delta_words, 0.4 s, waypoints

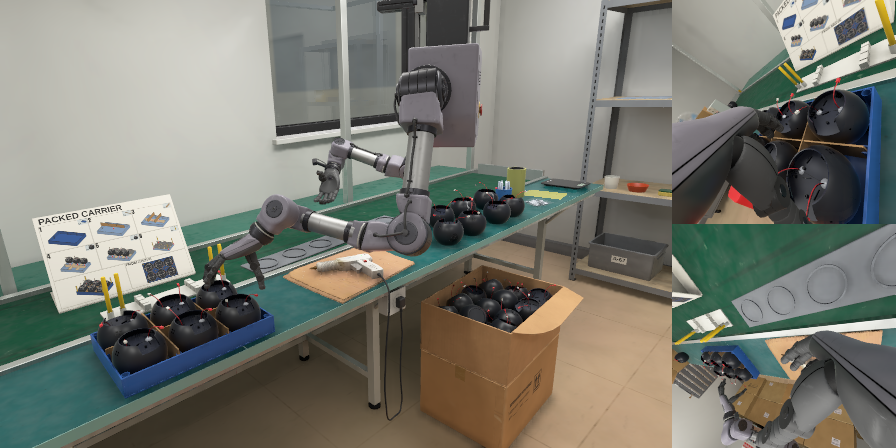R -81 357 1640, -26 -18 -95, -6 98 -17, 88, tips 15 -5 124, 25 98 125, 5 98 126, -15 98 122, -38 95 107. L -274 467 1033, -11 98 -17, 99 11 -3, 96, tips 15 19 120, 27 -113 120, 5 -115 121, -17 -111 120, -41 -106 100. Base. Camera 605, -1 29 96, 100 4 0

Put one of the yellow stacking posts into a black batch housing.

R right 0 open 1t500500500i500500500m500500500r500500500l500501499 L right 1 up 3 tipaway 0t500499500i500502501m500503501r500499500l500500500 B500500500
